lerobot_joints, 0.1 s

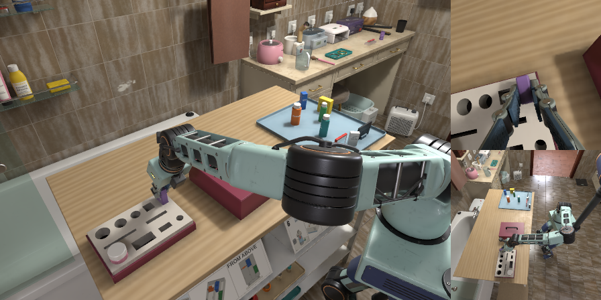R joints -68 68 -72 97 -107 -40 -7, 643 170 87, 48 -14 -86, -29 -96 -1, 19. Torso joints 382. Base. Camera 126 610 706, 44 -67 -60, -85 -53 -3
{"j1.pos": -68.4, "j2.pos": 67.6, "j3.pos": -71.8, "j4.pos": 97.1, "j5.pos": -107.1, "j6.pos": -40.5, "j7.pos": -7.2, "grip.pos": 14, "t1.pos": 382.1, "forward.pos": 0.0, "left.pos": 0.0, "turn_left.pos": 0.0}

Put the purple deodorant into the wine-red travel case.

{"j1.pos": -68.1, "j2.pos": 68.0, "j3.pos": -71.4, "j4.pos": 96.9, "j5.pos": -106.8, "j6.pos": -40.3, "j7.pos": -7.3, "grip.pos": 8, "t1.pos": 382.1, "forward.pos": 0.0, "left.pos": 0.0, "turn_left.pos": 0.0}
